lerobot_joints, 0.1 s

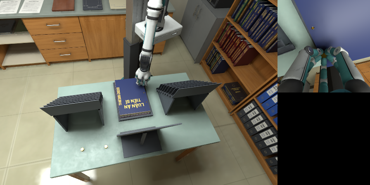R joints 45 31 131 0 18 141, 325 -267 79, 0 0 -100, -99 11 0, 15, tips 0 -16 145, 15 -4 146, 10 12 146, -9 13 146, -15 -4 146. Torso joints 753. Base. Camera 865 -737 978, -44 37 -82, 55 83 8
{"j1.pos": 45.2, "j2.pos": 30.7, "j3.pos": 131.4, "j4.pos": -0.3, "j5.pos": 17.9, "j6.pos": 141.2, "grip.pos": 10, "thumb_x.pos": 0.0, "thumb_y.pos": -15.5, "thumb_z.pos": 145.4, "index_x.pos": 15.1, "index_y.pos": -3.9, "index_z.pos": 145.5, "middle_x.pos": 9.6, "middle_y.pos": 12.4, "middle_z.pos": 145.7, "ring_x.pos": -8.9, "ring_y.pos": 12.8, "ring_z.pos": 145.9, "little_x.pos": -14.6, "little_y.pos": -4.1, "little_z.pos": 145.7, "t1.pos": 752.7, "forward.pos": 0.0, "left.pos": 0.0, "turn_left.pos": 0.0}

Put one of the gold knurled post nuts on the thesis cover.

{"j1.pos": 45.2, "j2.pos": 30.9, "j3.pos": 131.3, "j4.pos": -0.5, "j5.pos": 17.8, "j6.pos": 134.9, "grip.pos": 9, "thumb_x.pos": 0.0, "thumb_y.pos": -16.5, "thumb_z.pos": 145.4, "index_x.pos": 15.2, "index_y.pos": -3.9, "index_z.pos": 145.6, "middle_x.pos": 10.1, "middle_y.pos": 12.0, "middle_z.pos": 145.8, "ring_x.pos": -8.9, "ring_y.pos": 12.9, "ring_z.pos": 145.9, "little_x.pos": -14.7, "little_y.pos": -4.1, "little_z.pos": 145.7, "t1.pos": 753.0, "forward.pos": -0.1, "left.pos": 0.0, "turn_left.pos": 0.0}
